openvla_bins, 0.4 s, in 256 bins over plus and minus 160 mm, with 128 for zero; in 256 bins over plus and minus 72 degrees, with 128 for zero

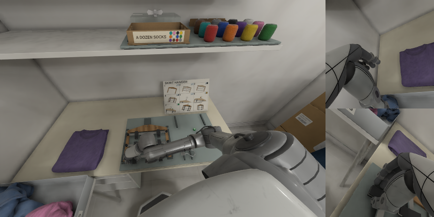R -185 335 695, -1 70 71, -99 8 -9, 28, tips 15 28 134, 26 72 135, 7 73 136, -11 45 65. L -606 186 324, 0 70 72, 48 63 -61, 104, tips 9 10 133, 25 -112 135, 6 -113 135, -11 -113 131. Base. Head -29 46. Camera 1535, 0 -70 -72

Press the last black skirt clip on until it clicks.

111 111 133 128 128 128 69 128 128 128 128 128 128 128 128 127 128 127 132 128 128 128 128 128 128 255 128 128 128 128 128 128 128 128 128 128 128 128 128 128 128 128 128
